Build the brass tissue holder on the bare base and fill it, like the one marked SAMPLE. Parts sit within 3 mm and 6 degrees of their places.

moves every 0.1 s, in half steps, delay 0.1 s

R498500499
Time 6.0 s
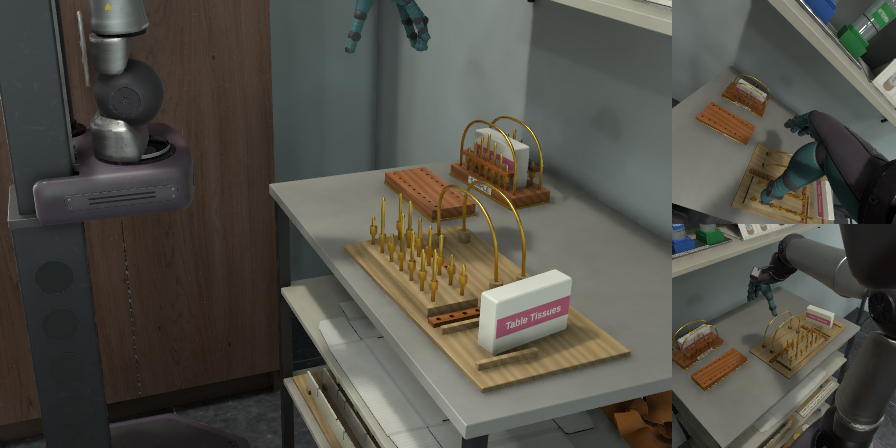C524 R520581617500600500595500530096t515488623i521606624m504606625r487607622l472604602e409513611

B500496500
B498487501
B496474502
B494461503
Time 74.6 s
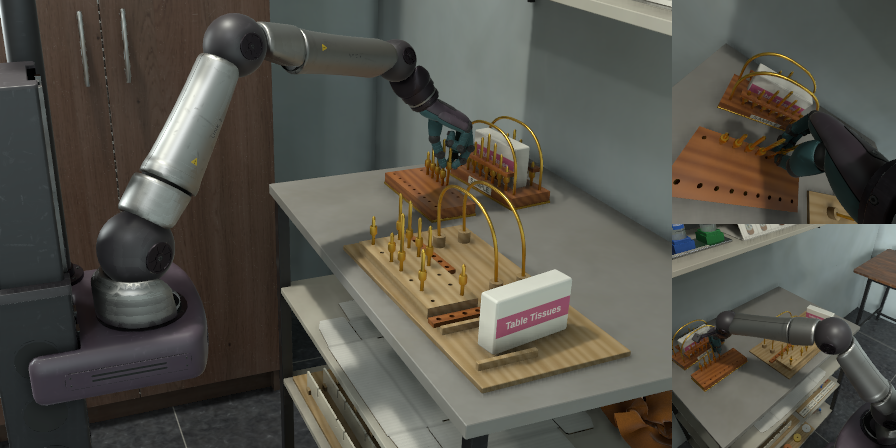C524 R555646654500600500599500517003t515539625i524554625m507560626r490543556l478542551e460576591

Rt499511496m499490495
hold
hold
R497502500497500498500
R498506503495500494500
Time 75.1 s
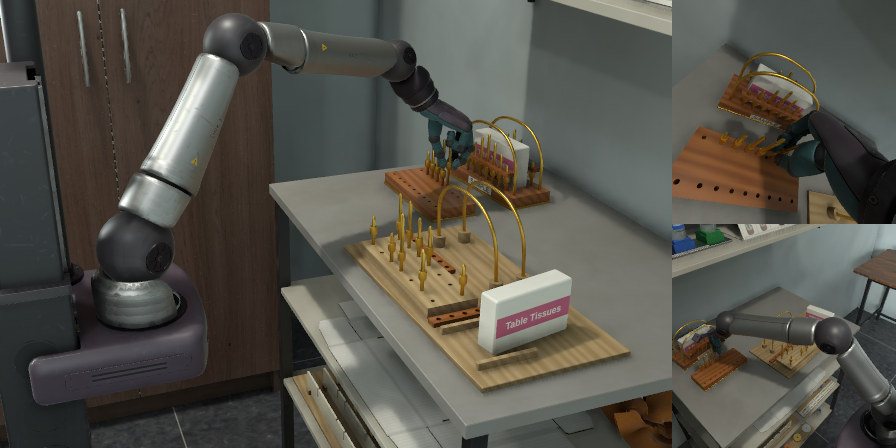C524 R555646654500600500599500517003t515539625i524554625m506559625r490543556l478542551e460576591

R496508505
R498508503496500495500
R497508500497500498500
R500506497
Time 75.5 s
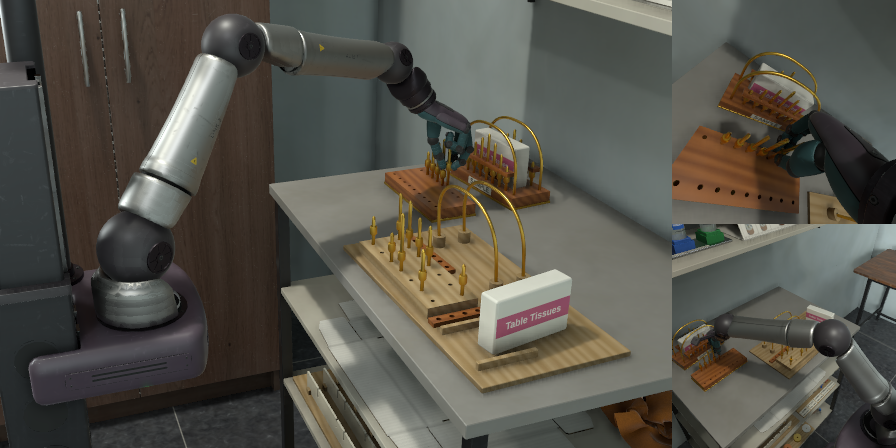C524 R554647655503600498599498517003t515539625i524554625m506559625r490543556l478542551e459576593

R500506497
R500504497
hold
hold
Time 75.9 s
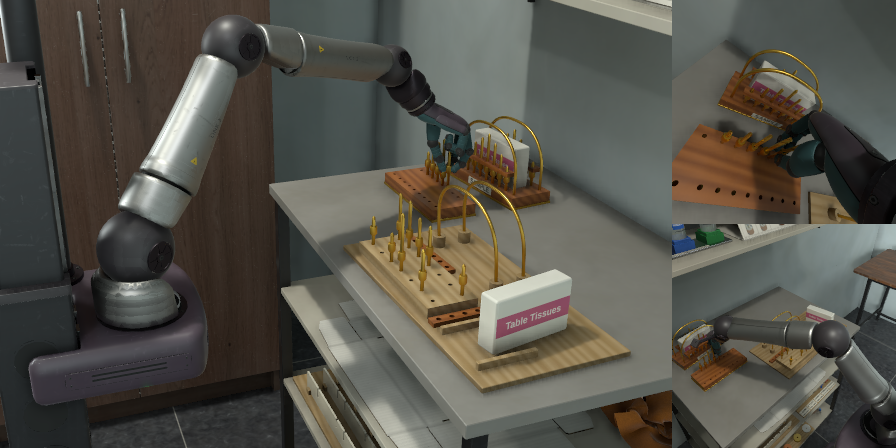C524 R555648654503600497599497517003t515539625i524554625m506559625r490543556l478542551e459577593

hold
R500504497
R500512497
R500520497
R500522497t499508497i499499499m500493497
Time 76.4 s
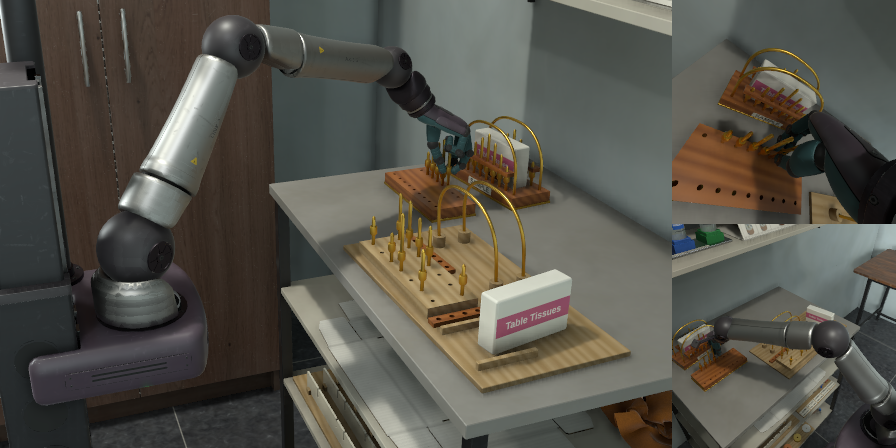C524 R555649654503600497599497517003t515539625i524554625m506559625r490543556l478542551e459577594

R500518497t500503499i500499500m500498499
Rt500499500i500501500m500501500
Rt500497500i500503500m500503500
Rt500495500i500506500m500505500
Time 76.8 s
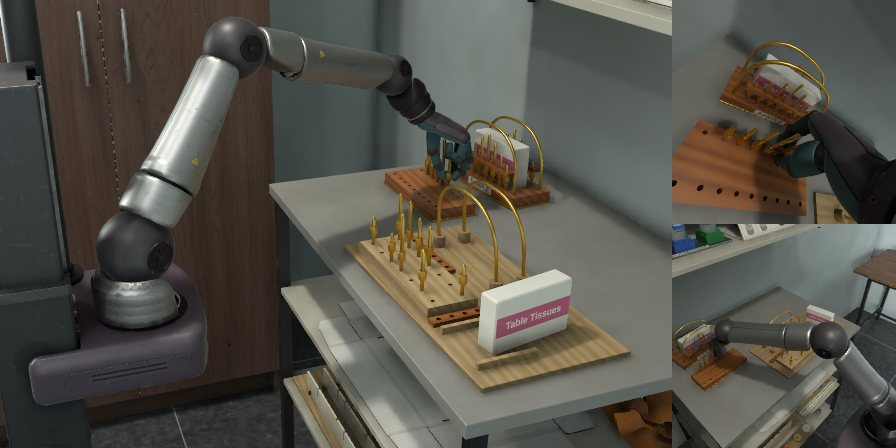C524 R555653654503600497599497517004t515538625i524554625m506560626r490543556l478542551e460578594

Rt500491500i501511500m500508500r500498503l501498502
Rt500493500i500509500m500504500r500497504l500499503
Rt500496500i500505500m500499500r500499505l501498506
Rr500499503l500499504
